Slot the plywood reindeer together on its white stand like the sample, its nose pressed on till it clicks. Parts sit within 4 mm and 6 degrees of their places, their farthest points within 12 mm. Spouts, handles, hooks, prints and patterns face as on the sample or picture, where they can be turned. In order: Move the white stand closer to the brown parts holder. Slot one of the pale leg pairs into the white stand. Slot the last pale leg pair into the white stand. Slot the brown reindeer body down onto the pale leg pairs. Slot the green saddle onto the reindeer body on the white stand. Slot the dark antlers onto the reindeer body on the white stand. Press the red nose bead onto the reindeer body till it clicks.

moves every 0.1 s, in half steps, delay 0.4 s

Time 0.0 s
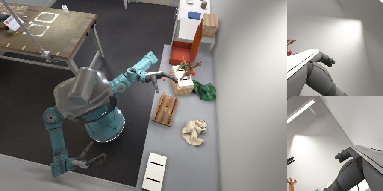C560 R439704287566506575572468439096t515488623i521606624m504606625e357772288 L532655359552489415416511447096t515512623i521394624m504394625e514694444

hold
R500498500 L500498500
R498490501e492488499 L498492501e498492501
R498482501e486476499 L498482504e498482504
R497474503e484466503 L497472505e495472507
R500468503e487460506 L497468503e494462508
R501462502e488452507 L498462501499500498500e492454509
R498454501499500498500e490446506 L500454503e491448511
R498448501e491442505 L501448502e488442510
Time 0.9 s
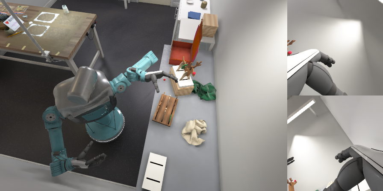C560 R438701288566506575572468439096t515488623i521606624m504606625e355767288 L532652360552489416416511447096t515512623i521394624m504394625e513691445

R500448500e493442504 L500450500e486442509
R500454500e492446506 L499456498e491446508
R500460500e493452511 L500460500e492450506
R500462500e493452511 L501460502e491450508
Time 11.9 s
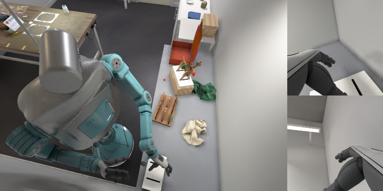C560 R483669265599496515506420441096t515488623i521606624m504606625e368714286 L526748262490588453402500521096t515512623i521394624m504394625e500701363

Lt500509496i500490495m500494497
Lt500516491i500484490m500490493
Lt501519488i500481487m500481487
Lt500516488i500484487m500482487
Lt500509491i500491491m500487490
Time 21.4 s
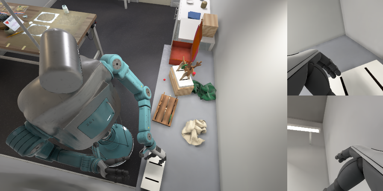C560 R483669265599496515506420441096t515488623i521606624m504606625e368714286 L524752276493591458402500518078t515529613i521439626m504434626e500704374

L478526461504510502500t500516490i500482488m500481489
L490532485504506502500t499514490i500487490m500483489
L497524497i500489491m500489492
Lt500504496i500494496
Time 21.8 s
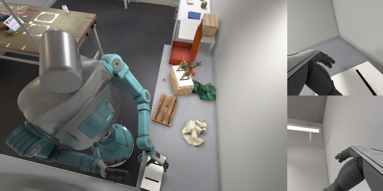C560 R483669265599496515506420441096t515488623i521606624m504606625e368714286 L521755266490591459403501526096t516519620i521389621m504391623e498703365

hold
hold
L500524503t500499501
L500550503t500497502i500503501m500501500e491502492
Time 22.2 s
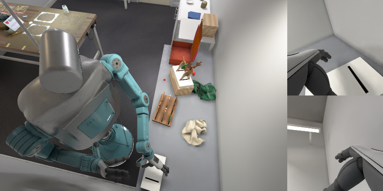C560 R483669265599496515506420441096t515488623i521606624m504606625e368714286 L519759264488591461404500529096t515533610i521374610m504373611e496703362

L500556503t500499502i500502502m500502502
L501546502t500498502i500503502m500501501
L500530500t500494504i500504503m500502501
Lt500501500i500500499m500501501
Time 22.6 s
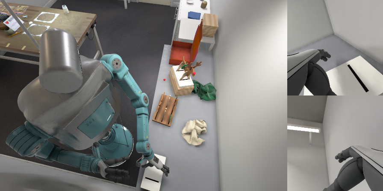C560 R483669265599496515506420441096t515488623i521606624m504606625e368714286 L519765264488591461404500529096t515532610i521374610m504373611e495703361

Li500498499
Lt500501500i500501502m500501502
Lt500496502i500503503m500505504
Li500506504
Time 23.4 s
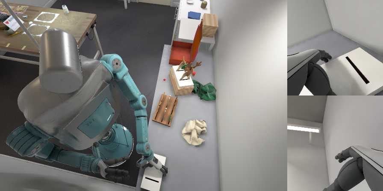C560 R483669265599496515506420441096t515488623i521606624m504606625e368714286 L519771264488591461404500529096t515528614i521379615m504379616e493704359

Lt500497502i500506504m500506504
Lt500496502i500506503m500506503
Lt500496503i500501501m500505503
Lt500499501i500504502m500501500
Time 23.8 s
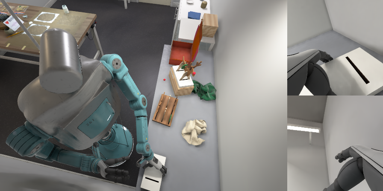C560 R483669265599496515506420441096t515488623i521606624m504606625e368714286 L519771264488591461404500529096t515525616i521385619m504385620e493704359

Lt500490504i500511504m500504501
Lt501478506i499520506m500509501
Lt501469507i499526506m500513502
hold
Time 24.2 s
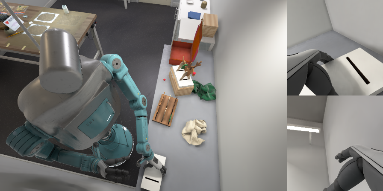C560 R483669265599496515506420441096t515488623i521606624m504606625e368714286 L520771264489591461404500528096t515522618i521387621m504388623e493704359

Lt501468506i499527507m500514502
hold
L498502501500500500500
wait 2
L500482503
L505464512500498500500t500471505i499529507m501516502
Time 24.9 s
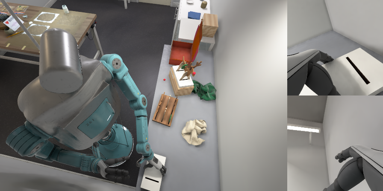C560 R483669265599496515506420441096t515488623i521606624m504606625e368714286 L520771264489591461404500529096t515519619i521388621m504389623e493704359

L515460540499492498500
L523472574500488500500e522508573
L526484593500486500500e519506586
L528492596500484500500e513504588
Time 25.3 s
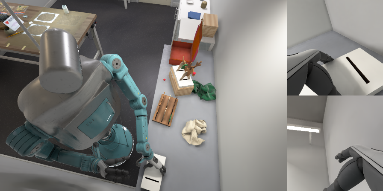C560 R483669265599496515506420441096t515488623i521606624m504606625e368714286 L519769265488591461404500529096t516518620i521387621m503389623e495704362

L528496599500484500500e509502586
L528498599500484500500e505496584
L529498593499484498500e503492578
L524500584499486498500e502490568
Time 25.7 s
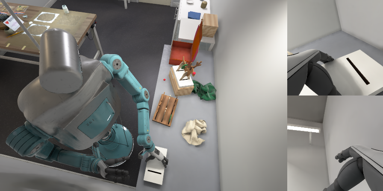C560 R483669265599496515506420441096t515488623i521606624m504606625e368714286 L524764281492591460402500520096t516518620i522388621m504389623e498706379

L517512558500490500500t499472504i498530507m501517502
L508522532
L502516512
hold
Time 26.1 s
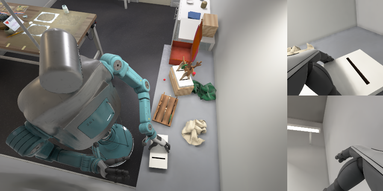C560 R483669265599496515506420441096t515488623i521606624m504606625e368714286 L530764301498591459400501508096t516518620i522388621m504389623e499704396

hold
hold
L500504500496500501500
L501512502490500503500
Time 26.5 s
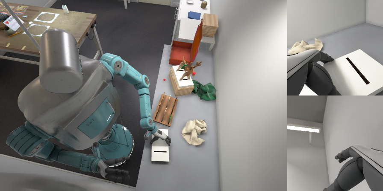C560 R483669265599496515506420441096t515488623i521606624m504606625e368714286 L532767308499591459400501505096t516518620i522387621m504389623e498704399

L500518503491500502500
L498516504494500502500
L497508500t499474504i498531507
hold
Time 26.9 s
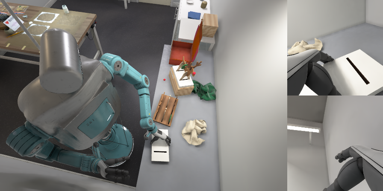C560 R483669265599496515506420441096t515488623i521606624m504606625e368714286 L532768307498590457400500505096t516518620i522387621m504389623e497704399

L498504501500500500500
hold
hold
L500502500t498482504i498523506m501513502
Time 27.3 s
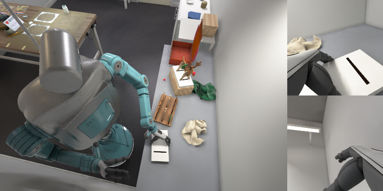C560 R483669265599496515506420441096t515488623i521606624m504606625e368714286 L532771308497588453400500505096t516518620i522387621m504389623e496705399

L500498500t499494502i499508503m500504501
L500496500t500501500i500499500m500499500
Lt500501499i500499499m500499499
L500496500t501501499i500498499m500498499
L501496502t501501498i500498498m500498498
L501496502t500504498i500494496m500495496
Lt499508495i500491493m500490493
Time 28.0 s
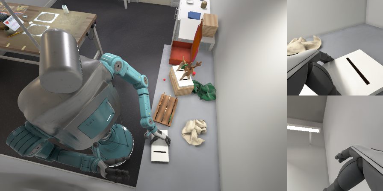C560 R483669265599496515506420441096t515488623i521606624m504606625e368714286 L532770307497589454400499505096t516521619i522386621m504387623e496705400

L500498500t499507495i500491492m500490492
Lt498505496i500495496
Lt499502497
Lt500501499m501500500
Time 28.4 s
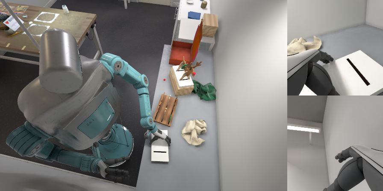C560 R483669265599496515506420441096t515488623i521606624m504606625e368714286 L532769308497588453400499505096t516524617i522382618m504384620e496705400

L500496500i499501500
L500482500
L500462500t500498501i500505503m500503502
L500442500t500493504i500510507m500508506e520482515
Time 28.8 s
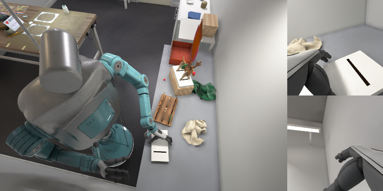C560 R483669265599496515506420441096t515488623i521606624m504606625e368714286 L532769308497588453400499505096t515531612i522375612m504375613e496705400

L501430504503500500500t500488507i500512508m500512508e525476518
L504424515506502501500t500490506i500512508m500512508e529472523
L507424528508504501500t500494504i500511506m500512506e533466530
L513428541511506501500t500497503i500513505m500512504
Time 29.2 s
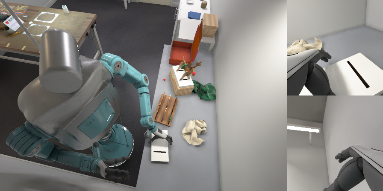C560 R483669265599496515506420441096t515488623i521606624m504606625e368714286 L532764308497588453400499505096t515530613i521379614m504377615e499703402

L515436552514508501500t500496503i500513503m500512502
L517444561518508500500t500493503m500511501
L521452569518508500500t500489503i500509500m500512500
L523458572520508499500t500486503i500510500m500512500
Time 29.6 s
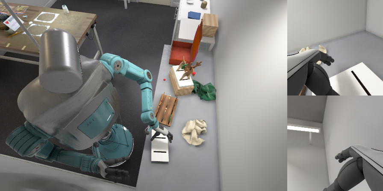C560 R483669265599496515506420441096t515488623i521606624m504606625e368714286 L533747312496591458400499507096t515518620i521393624m504392624e505695408

L524460576519510497500t500490501i500510499m500512499
L524464576520510496500t500489500i500510500m500512500
L524468576520508496500t500489500i500511500m500512500
L522468576522508495500t500489500i500512500m500512500
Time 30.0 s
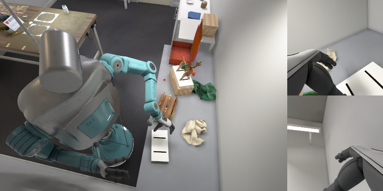C560 R483669265599496515506420441096t515488623i521606624m504606625e368714286 L537736326494595470401498512087t515509624i521407626m505407625e511684419

L521468579523510494500t500488500i500512500m500512500
L520470580525510492500t500489500i500513500m500512500
L517476580524510491500t500489500i500511500m500505500
L517482580525508489500t500489500i500506500m500505500
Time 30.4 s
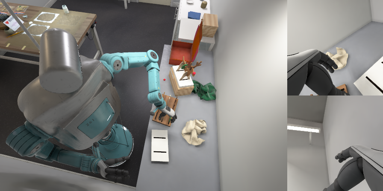C560 R483669265599496515506420441096t515488623i521606624m504606625e368714286 L542729344496599485402499518058t515495624i521421626m505423625e512670430

L520490580527508488500t500489500i500503500
L521500581527510488500t500489500
L521510579527510488500t500493498i500506498m500503499
L520522574527508488500t500498500i500501500m500501500
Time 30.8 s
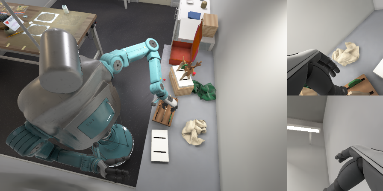C560 R483669265599496515506420441096t515488623i521606624m504606625e368714286 L546723362502600503403501526031t515481625i521436626m505434625e510654438

L518532568524508488500t500497499i500502499
L513542557521508488500t501489497i500505498m500503499
L512550545518506490500t500501500i500499500m499500500
L506550526510502494500t500496499i500501500m500502499
